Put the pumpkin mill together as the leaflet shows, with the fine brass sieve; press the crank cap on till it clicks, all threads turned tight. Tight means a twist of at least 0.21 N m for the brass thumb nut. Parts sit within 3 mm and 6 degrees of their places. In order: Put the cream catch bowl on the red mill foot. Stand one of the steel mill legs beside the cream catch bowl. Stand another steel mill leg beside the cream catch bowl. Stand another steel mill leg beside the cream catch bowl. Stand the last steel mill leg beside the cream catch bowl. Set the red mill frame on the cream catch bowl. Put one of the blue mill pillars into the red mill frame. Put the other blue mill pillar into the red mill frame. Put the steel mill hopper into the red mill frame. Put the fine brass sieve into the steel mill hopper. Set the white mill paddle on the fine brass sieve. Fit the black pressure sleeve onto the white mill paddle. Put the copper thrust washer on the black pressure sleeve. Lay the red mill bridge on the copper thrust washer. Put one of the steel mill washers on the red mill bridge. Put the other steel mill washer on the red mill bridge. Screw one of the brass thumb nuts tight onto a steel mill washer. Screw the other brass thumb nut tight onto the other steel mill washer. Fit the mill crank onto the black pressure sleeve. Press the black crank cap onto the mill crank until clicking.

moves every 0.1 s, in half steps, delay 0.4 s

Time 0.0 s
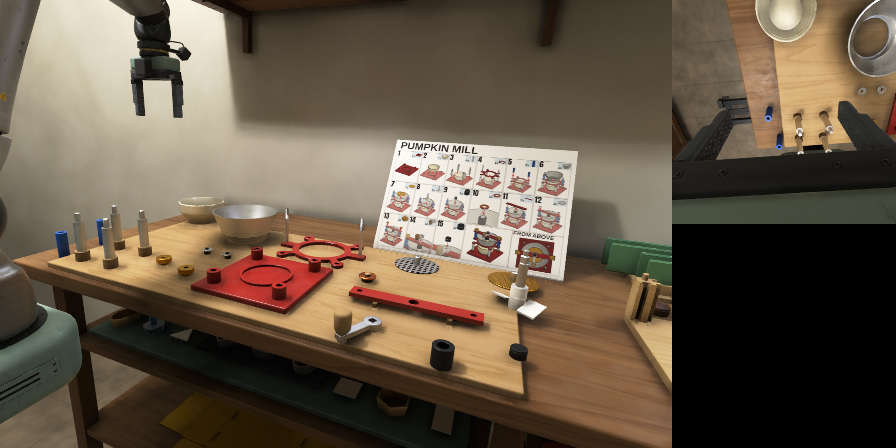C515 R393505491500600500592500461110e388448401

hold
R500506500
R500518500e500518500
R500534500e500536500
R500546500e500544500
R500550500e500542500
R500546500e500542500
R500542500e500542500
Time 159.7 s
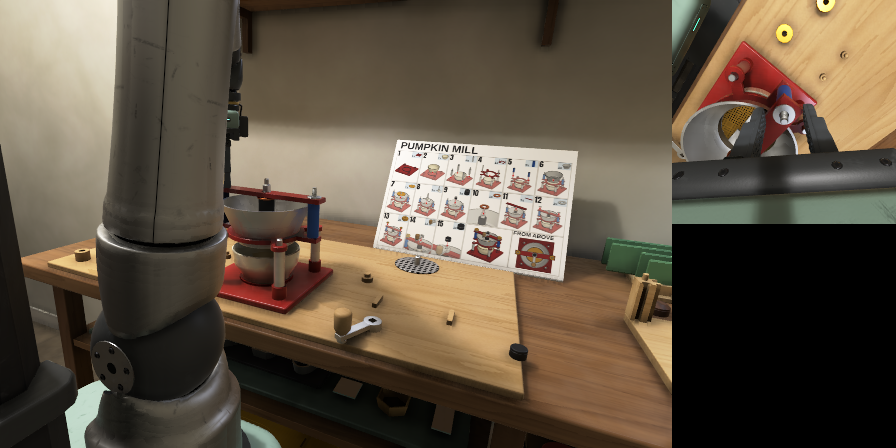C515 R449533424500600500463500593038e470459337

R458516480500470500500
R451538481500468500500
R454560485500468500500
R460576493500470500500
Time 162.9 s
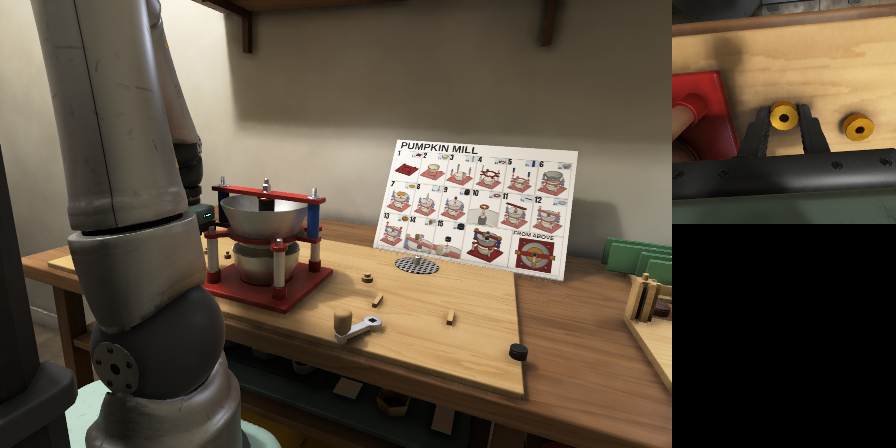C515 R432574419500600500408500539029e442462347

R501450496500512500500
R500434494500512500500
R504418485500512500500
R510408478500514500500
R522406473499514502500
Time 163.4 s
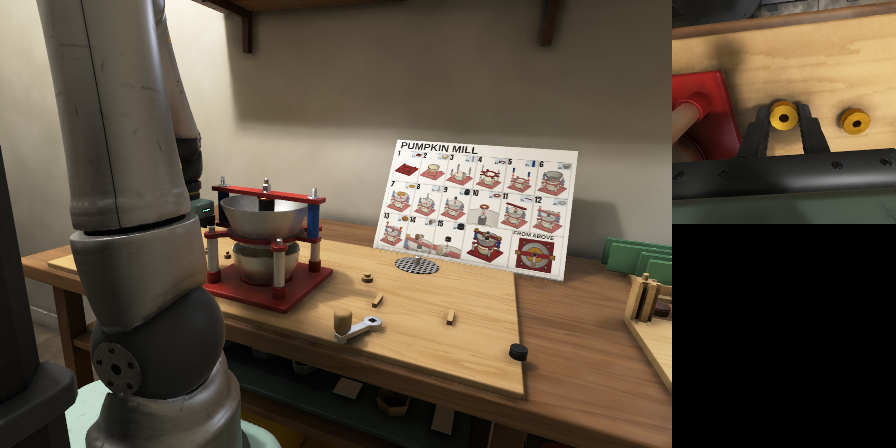C515 R432571419500600500409500542029e445461345

R533408470498514499500
R550414470498514499500e594518466
R562422471498514499500e587522464
R575432475498512499500
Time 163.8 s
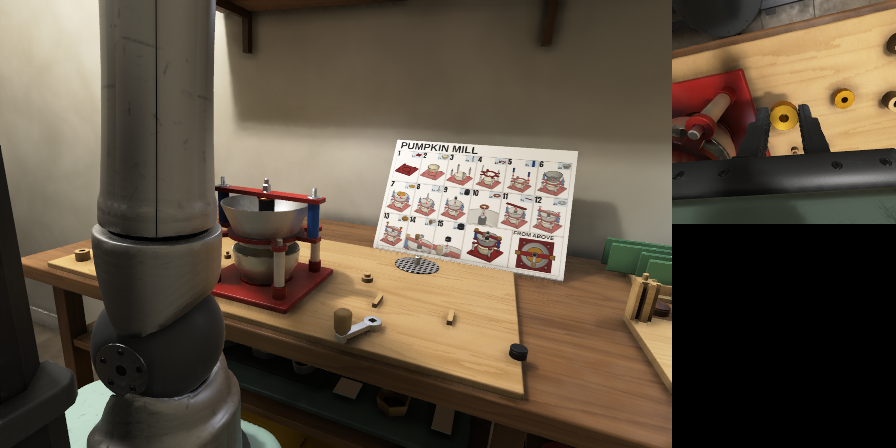C515 R433554416500600501414499551029e466459339

R584442479498512499500
R593450486498514499500
R596456491498514499500
R597464495501512498500e531516471
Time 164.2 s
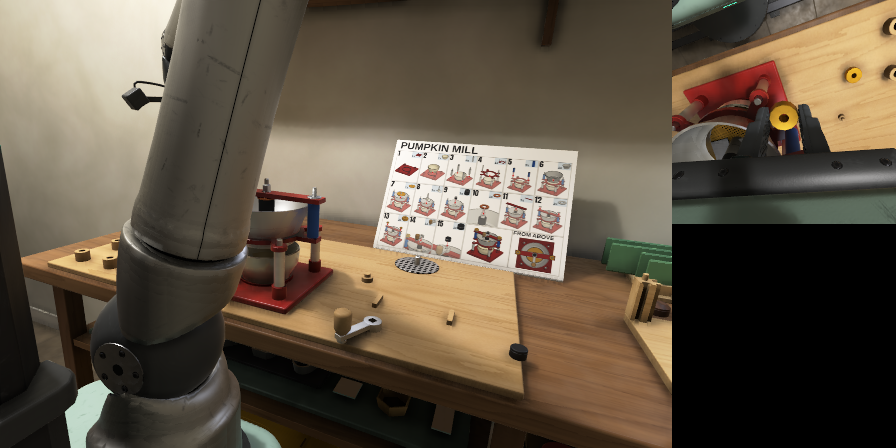C515 R444534410499600501420499560029e489463332

R598472498500512500500e527516476
R596484499498514499500e518512480
R585492498499514498500e512510485
R569502498501512498500
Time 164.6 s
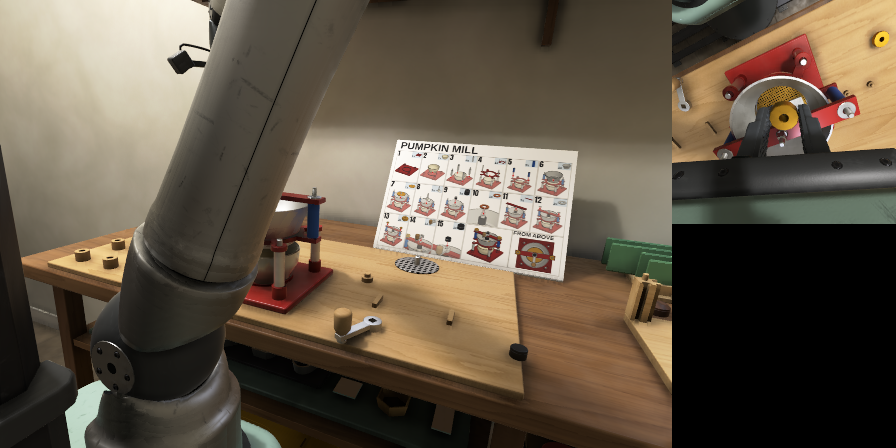C515 R463523407499600501426499568029e499468323

R554512498500512500500
R532518498500510500500
R515520498500506500500
hold
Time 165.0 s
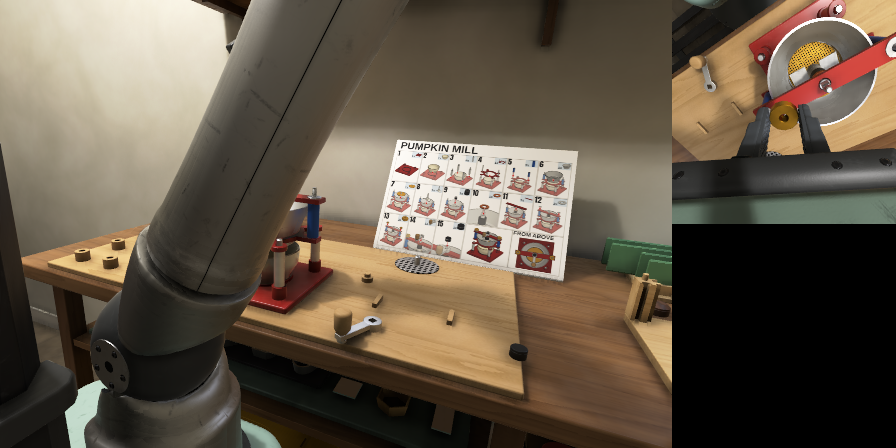C515 R484519406500600500434500575029e504471319

R500504500
hold
hold
hold
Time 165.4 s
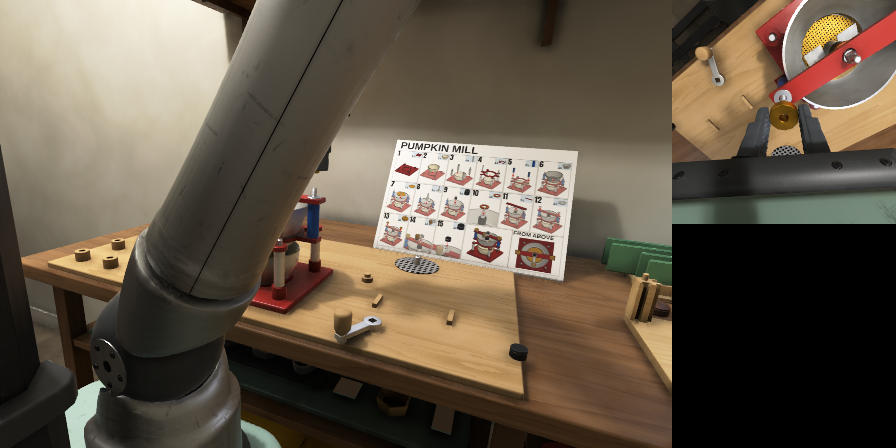C515 R492522406500600500439499579029e505472317

R500504500
R500508500
R500508500
R500508500
R502508501501500498500
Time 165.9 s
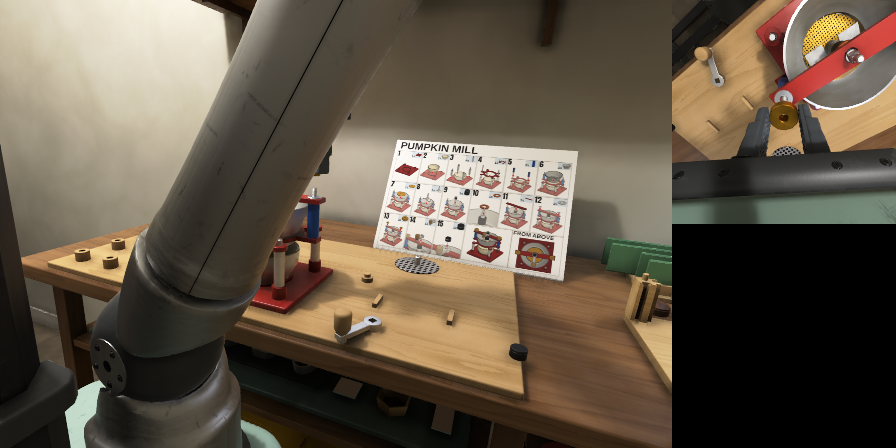C515 R492523406500600500439499579029e505472316

R502510501
R500510500
R500508500
R500508500
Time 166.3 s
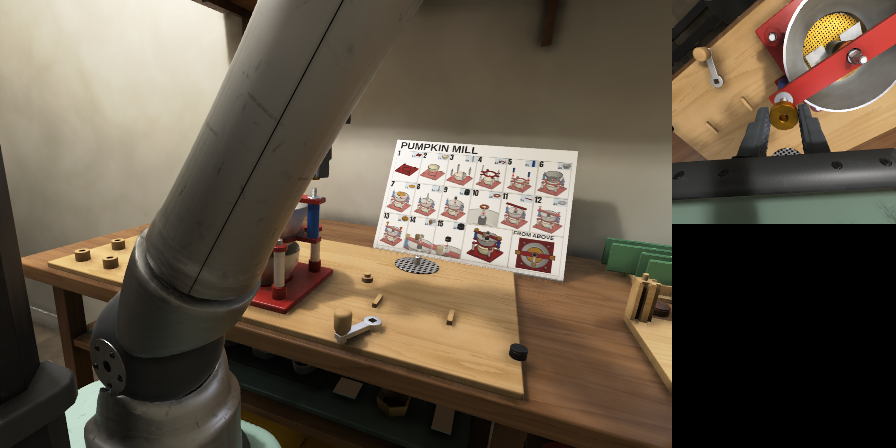C515 R492524406500600500439499579029e506472316

R500510500
R500512500
R500512500
R500510500
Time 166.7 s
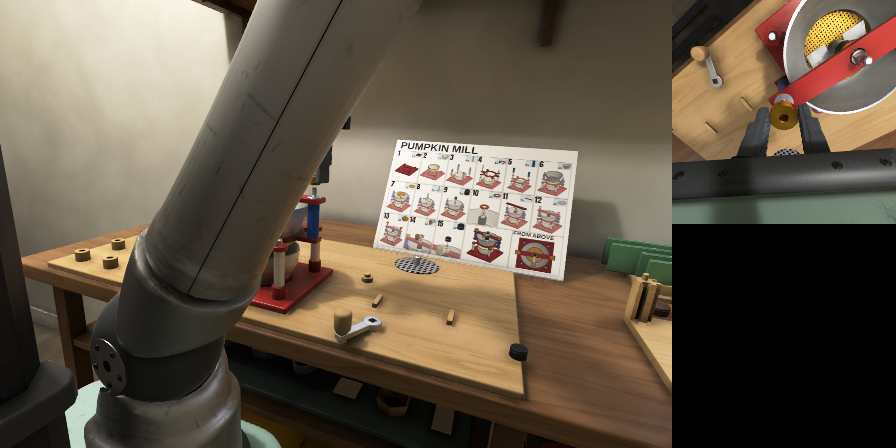C515 R492527406500600501439500579029e506472316

R500508500
R500506500
hold
hold
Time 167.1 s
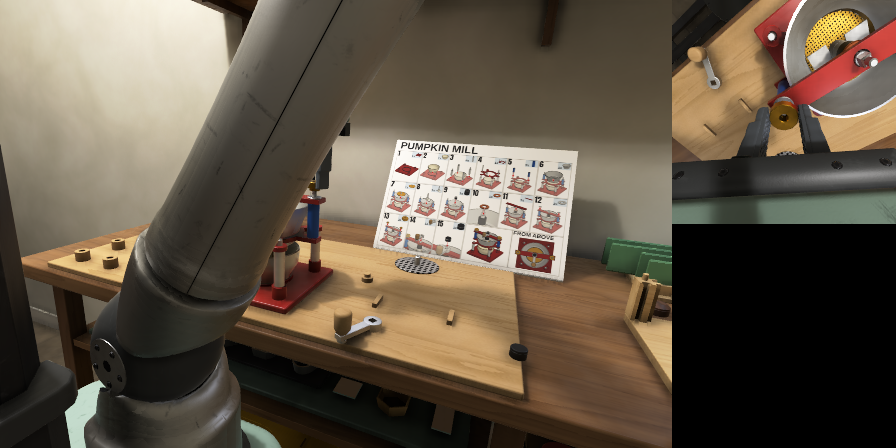C515 R492529406500600501439500579029e506472316

R500500500500546500500
R500502500500592500500e435468495
R500502500500606500500
R500502500500606500500
